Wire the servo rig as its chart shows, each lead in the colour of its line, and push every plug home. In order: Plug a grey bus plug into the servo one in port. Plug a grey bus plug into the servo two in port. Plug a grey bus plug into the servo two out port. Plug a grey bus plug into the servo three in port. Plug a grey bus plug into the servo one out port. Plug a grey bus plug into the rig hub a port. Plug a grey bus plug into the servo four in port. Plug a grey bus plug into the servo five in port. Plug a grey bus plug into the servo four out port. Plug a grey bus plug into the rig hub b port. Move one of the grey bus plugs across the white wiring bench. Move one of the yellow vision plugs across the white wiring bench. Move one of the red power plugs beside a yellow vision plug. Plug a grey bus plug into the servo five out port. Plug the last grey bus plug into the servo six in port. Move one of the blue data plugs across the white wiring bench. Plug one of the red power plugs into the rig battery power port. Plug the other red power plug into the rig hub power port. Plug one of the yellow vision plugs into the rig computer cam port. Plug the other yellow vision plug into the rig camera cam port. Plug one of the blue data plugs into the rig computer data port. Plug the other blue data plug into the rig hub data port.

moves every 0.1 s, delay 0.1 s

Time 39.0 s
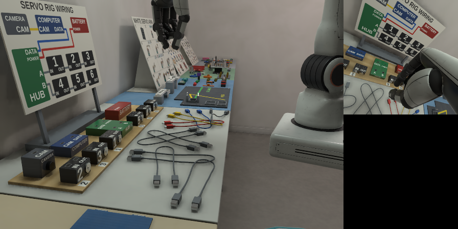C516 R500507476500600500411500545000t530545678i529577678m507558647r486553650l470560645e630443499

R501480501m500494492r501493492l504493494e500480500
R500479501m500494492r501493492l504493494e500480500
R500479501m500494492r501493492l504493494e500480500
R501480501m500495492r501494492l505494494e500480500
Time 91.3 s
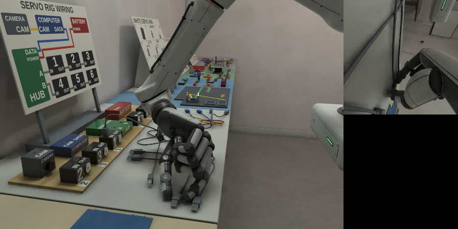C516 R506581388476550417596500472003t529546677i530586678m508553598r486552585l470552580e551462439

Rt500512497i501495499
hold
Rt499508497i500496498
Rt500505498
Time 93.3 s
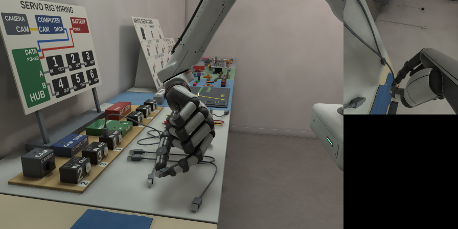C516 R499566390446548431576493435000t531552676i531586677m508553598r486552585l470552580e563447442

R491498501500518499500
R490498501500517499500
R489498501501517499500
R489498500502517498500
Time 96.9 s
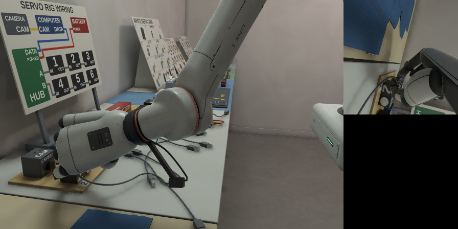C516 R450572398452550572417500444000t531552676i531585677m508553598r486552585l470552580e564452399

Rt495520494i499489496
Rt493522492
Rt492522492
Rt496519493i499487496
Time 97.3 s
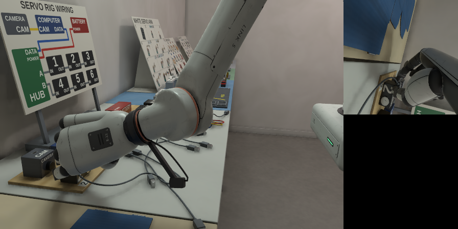C516 R450572398452550572417500444000t522557675i531588678m508553598r486552585l470552580e564452399

Rt503516494
Rt509514495
Rt514513495i499486495
hold
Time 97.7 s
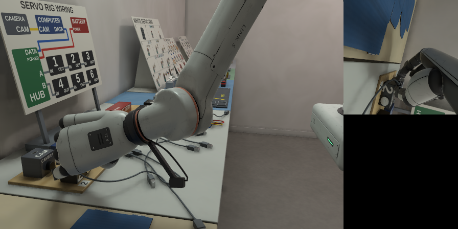C516 R450572398452550572417500444000t526557675i531588678m508553598r486552585l470552580e564452399

hold
hold
R504490497499499501500
R508481494499497501500
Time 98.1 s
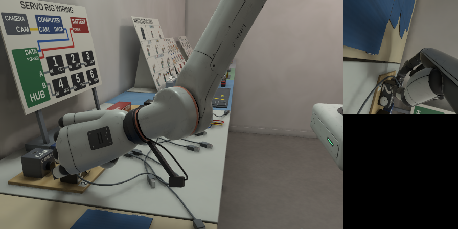C516 R451570397451550571417500444000t532556675i531587678m508553598r486552585l470552580e565451399

R509484497498492502500
R510495503496488501500
R511502508493486500500
R511502508491485500500
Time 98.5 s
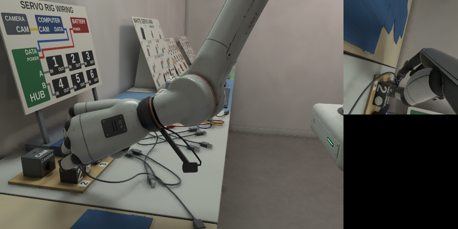C516 R454567396440553560427495431000t533556675i531587678m508553598r486552585l470552580e569444405

R511502508491485498500
R510502508491486496500
R509502508490486495500
R509503508490487494500
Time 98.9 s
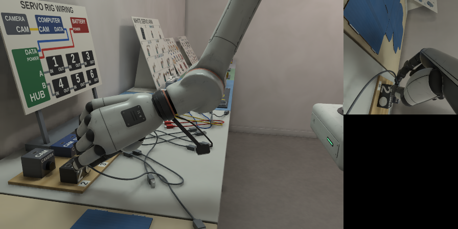C516 R458568398432562538444488418000t533556675i531587678m508553598r486552585l470552580e570440415

R508502507492487492500
R507502506493487491500
R507501507495487491500
R508502507498487490500
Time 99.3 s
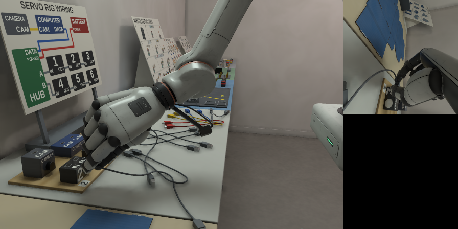C516 R461570399434573519459486410000t533556675i531587678m508553598r486552585l470552580e570438424

R507502505500487490500
R507502504502487490500
R506502504504488490500
R503502504505491492500
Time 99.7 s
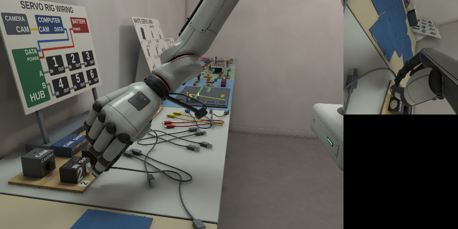C516 R464572400442581510476494403000t533556675i531587678m508553598r486552585l470552580e570438428

R498503504504495495500
R490504504502497497500
R485504504
R487503504
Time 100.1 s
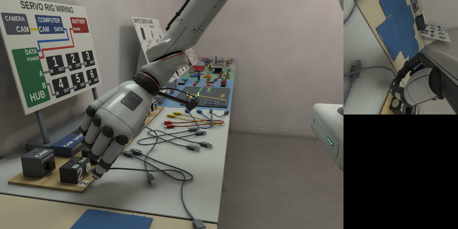C516 R460575401446584510481500402000t533556675i531587678m508553598r486552585l470552580e567442428

R493499503
R497494502501500503500
R498491501501500505500
R498491501501500505500
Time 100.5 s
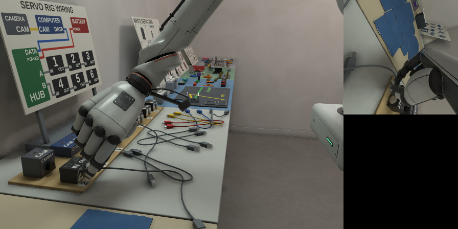C516 R458573402444582510481500402000t534556675i531587678m508553598r486552585l470552580e566442429

R496491501501500506500
R494492502501500506500
R494494502501501506500
R495497502502501506500
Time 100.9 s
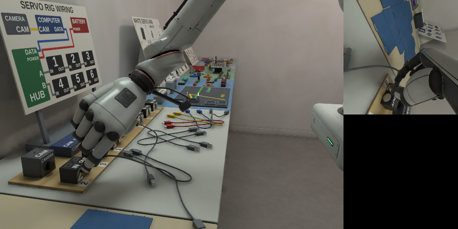C516 R455570402437577512481499402000t536556675i531587678m508553598r486552585l470552580e567441428

R497499501502500506500
R497498501501500506500
R497496502501500506500
R497497502501500505500
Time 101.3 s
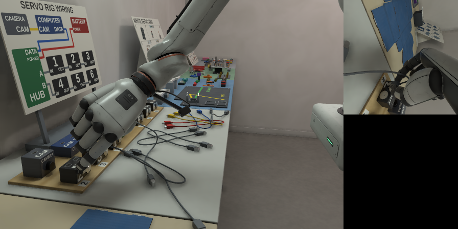C516 R453569403431571513481500402000t536556675i531587678m508553598r486552585l470552580e567441428

R498495501501500505500
R502486501
R504478500
R503479500499500499500
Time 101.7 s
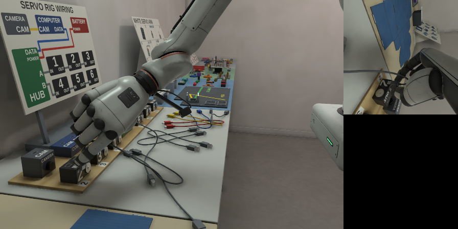C516 R453564403428568514481500402000t535556675i531587678m508553598r486552585l470552580e570438428

R498487501497499496500
R491492503495499493500
R487496504495499491500
R484497504497499489500
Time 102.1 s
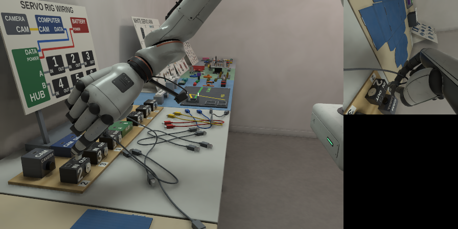C516 R450561403435575509482496402000t535556675i531587678m508553598r486552585l470552580e569439429

R483497504498499489500
R486497503499500490500
R490499502501501492500
R493501501501502495500
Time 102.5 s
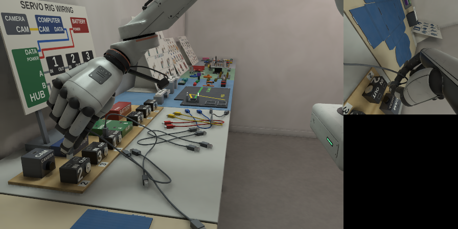C516 R444561404447584508482499402000t535556675i531587678m508553598r486552585l470552580e564444430

R497503501
R500501501500500500500
R501500501500500500500
hold
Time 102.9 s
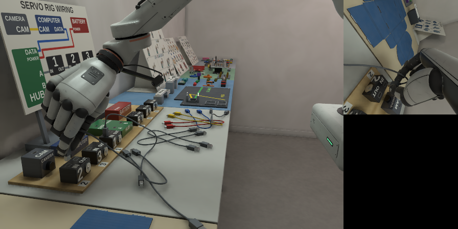C516 R443562404449586509481499402000t535556675i531587678m508553598r486552585l470552580e563445430

hold
hold
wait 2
R501501501500496499500
R500503501500492498500
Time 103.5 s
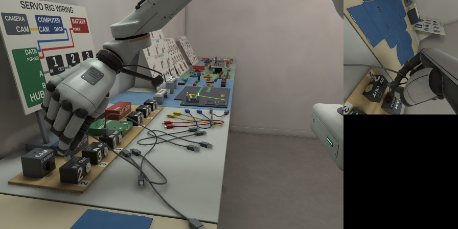C516 R443563404449586508483500401000t535556675i531587678m508553598r486552585l470552580e562446430

R499504501499490497500
R499504501499490498500
R500502501499494499500
R501500501
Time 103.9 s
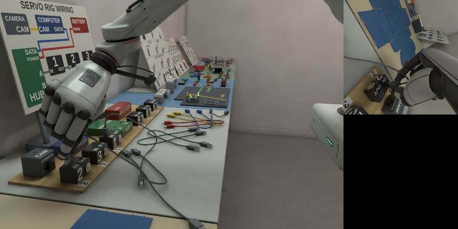C516 R443565404451587501496499400000t535556675i531587678m508553598r486552585l470552580e558451432

hold
hold
R501501501
R501503501
R501504500
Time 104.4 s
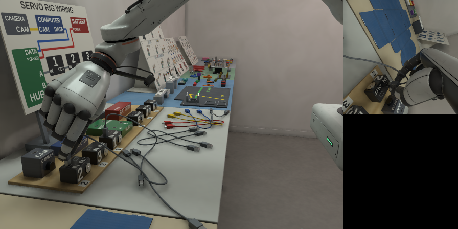C516 R443565404451587501496499400000t535556675i531587678m508553598r486552585l470552580e558451432

R501503500
hold
hold
hold
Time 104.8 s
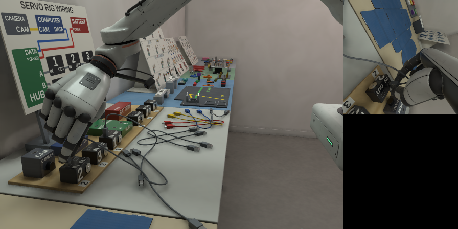C516 R443566404451587501496499400000t535556675i531587678m508553598r486552585l470552580e557452432

R501502501
R501503501
hold
hold
hold
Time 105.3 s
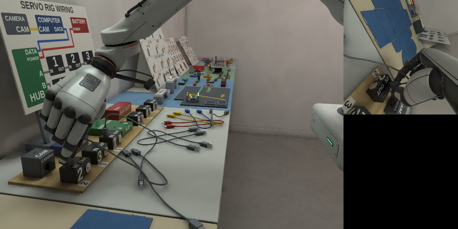C516 R443567404451587501496499400000t535557675i531587678m508553598r486552585l470552580e557452432

R502500500
R502499500
hold
hold
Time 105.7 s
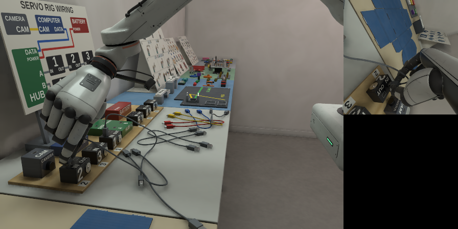C516 R443567404451587501496499400000t535556675i531587678m508553598r486552585l470552580e557452432

Rt499494500i500503500
Rt499490500i500505500
Rt499490500i500505500
Ri500503500
Rt498499501i499499500
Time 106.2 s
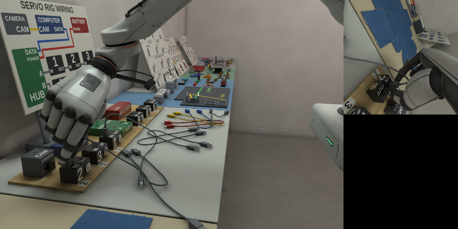C516 R443567404451587501496499400005t534546674i531592678m508553598r486552585l470552580e557452432

Rt497500502i499498500
Rt497500502
hold
Rt499500501i500499501
hold
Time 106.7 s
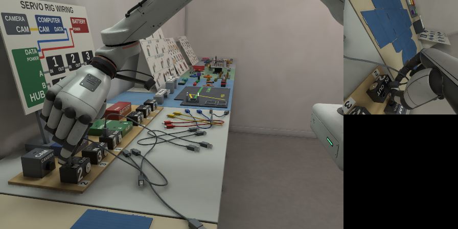C516 R443567404451587501496499400004t531546677i530590678m508553598r486552585l470552580e557452432

Rt499500500
hold
R501498501
R501495500500502500500
R502491500499505500500
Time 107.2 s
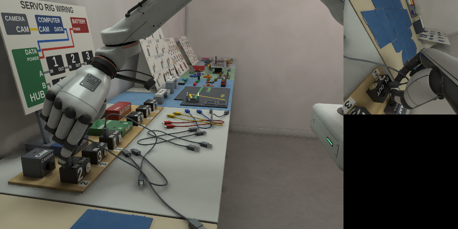C516 R443567404451587501496499400004t530546677i530590679m508553598r486552585l470552580e557452432

R503490499498507500500
R503490499498509501500
R503494499499507501500
R502495499500505501500
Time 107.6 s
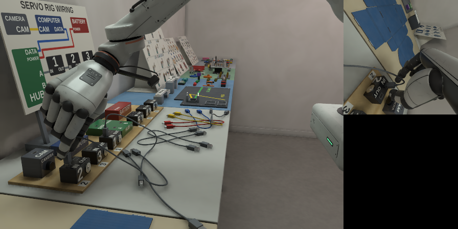C516 R443563404452587505484496401004t530546677i530590679m508553598r486552585l470552580e561447431

R501497500500503500500
hold
hold
Ri500496499
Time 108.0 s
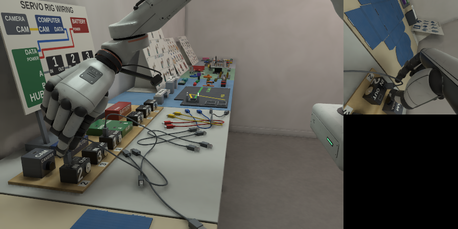C516 R443562404452587506481496402004t530546677i530590679m508553598r486552585l470552580e562446430

hold
hold
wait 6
R501498501
R500497500
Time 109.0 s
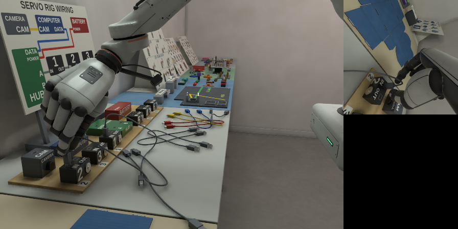C516 R443562404452587506481496402002t530546677i530586678m508553598r486552585l470552580e562446430

hold
hold
R501499501
hold
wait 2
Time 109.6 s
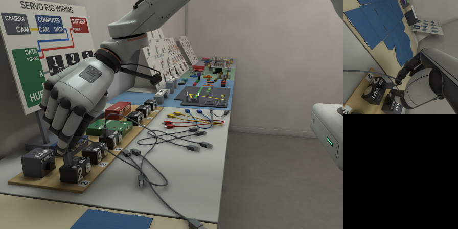C516 R443562404452587506481496402002t530546677i530586678m508553598r486552585l470552580e562446430

Rt500514498i500489496
hold
Rt501514498i499489496
Rt501510498i499489495
Rt501515496
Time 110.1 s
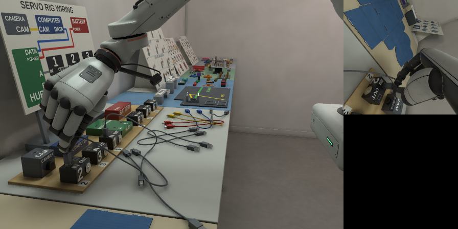C516 R443562404452587506481496402000t530557676i530579675m508553598r486552585l470552580e562446430

Rt501518495
Rt503520493
Rt503522491
Rt503522490
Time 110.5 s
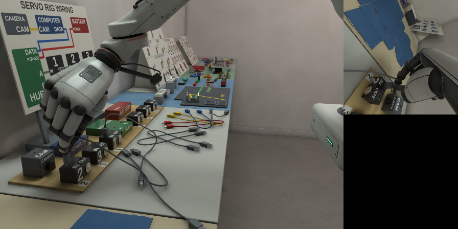C516 R443562404452587506481497402000t530560676i531580675m508553598r486552585l470552580e562446430

hold
hold
R501499502
R502499503
R502501502
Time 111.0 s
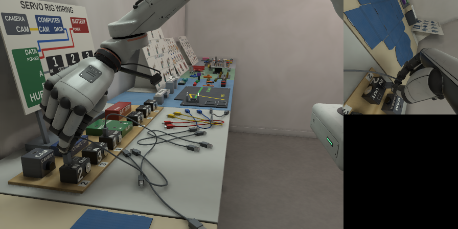C516 R443562404452587506481497402000t530561676i531581675m508553598r486552585l470552580e562446431

R501503501
R501504500t500503499
R501505500t501504498
R502506500t501506497
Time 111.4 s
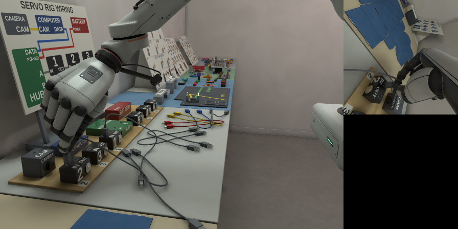C516 R443562404451587506481496402000t530560676i530580675m508553598r486552585l470552580e562447431

R502507501t502509496
R502508501t503514494
R502509500t503519493
R502509500
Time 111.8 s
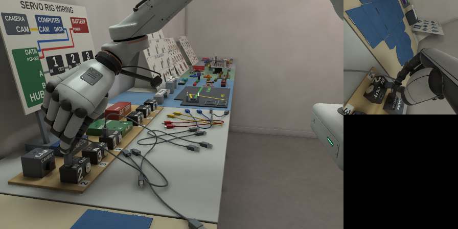C516 R443563404451587506481496402000t530558675i530578674m508553598r486552585l470552580e561447431

R502509501
hold
Rt507517494
Rt510516494
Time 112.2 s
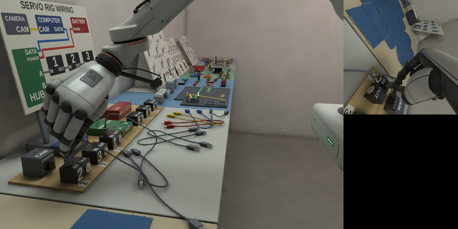C516 R443564404451587506481496402000t530559675i530579674m508553598r486552585l470552580e561447431

Rt511516493
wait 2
R502505501
R502503500
R502503500
hold
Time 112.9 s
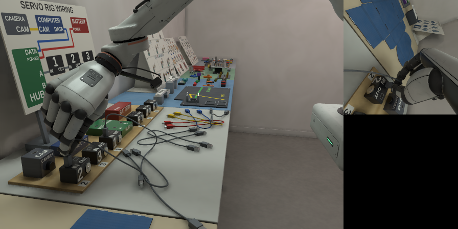C516 R443564404451587506481496402000t531559675i531579675m508553598r486552585l470552580e561447431

R502503501t508516493
Rt510516493
Rt506490501i500505500
Rt509490500i499505500
Rt510491499i498505500
Rt503490499i498505499
Rt494493501i500507501
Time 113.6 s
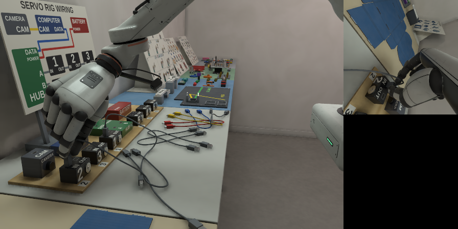C516 R443565404452587506481496402000t539551675i530584674m508553598r486552585l470552580e561448431

Rt491496502i501503502
Rt492500502i501496501
Rt495502501i500495500
Ri500498501
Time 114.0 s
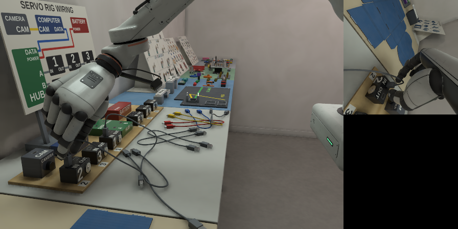C516 R443565404452587506481496402003t531545677i530586675m508553598r486552585l470552580e561448431

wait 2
Ri500502501
Ri500502501
R501496500
R503484500
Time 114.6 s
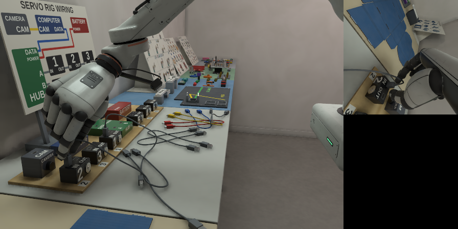C516 R443565404452587506481496402003t530546677i530588678m508553598r486552585l470552580e561447431

R505470500
R508458501499500500500
R510455502498501501500
R515462505495503502500
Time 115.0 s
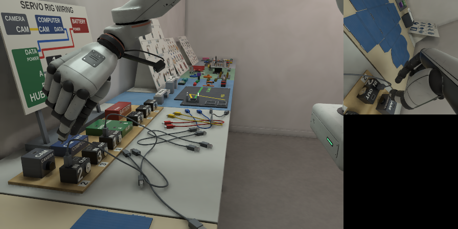C516 R446549404451587505480495402003t530546677i530588678m508553598r486552585l470552580e569439431

R522474507492505503500
R527484510490507506500
R531488513489510508500
R535490513491512508500
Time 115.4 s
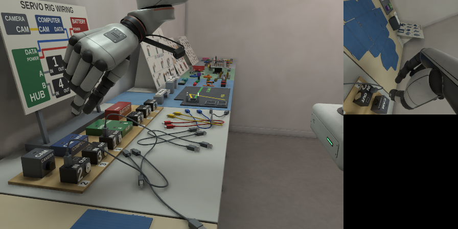C516 R455540407445583499473481406003t530546677i530588678m508553598r486552585l470552580e578432432

R535491513493513508500
R530497514496514508500
R523504516498515507500
R517513520500516505500
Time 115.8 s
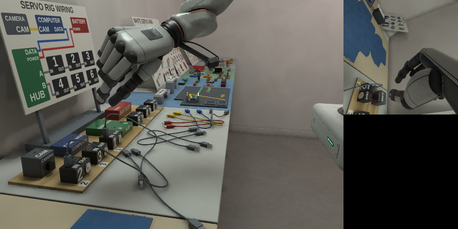C516 R468537414434575505456467417003t530546677i530588678m508553598r486552585l470552580e595424432

R512519524503517504500
R510522525506517503500
R509523525508517501500
R508523525509517499500
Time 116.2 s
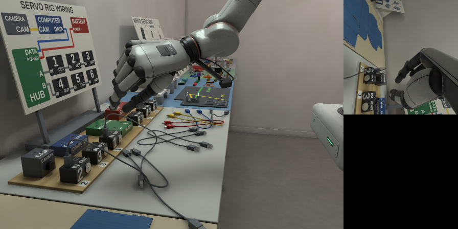C516 R472546426435571526438469428003t530546677i530588678m508553598r486552585l470552580e594424431

R508523523510516498500
R506526518512515497500
R503528511513513495500
R501532504513511493500
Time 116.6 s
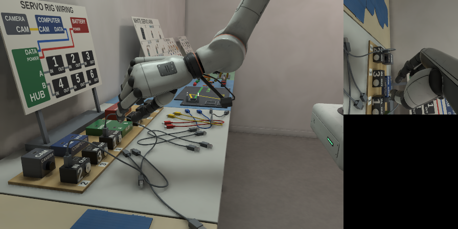C516 R474557435446568550422483440003t530546677i530588678m508553598r486552585l470552580e587427427

R499532499511510492500
R499527497509508493500
R500519497507505494500
R502509498
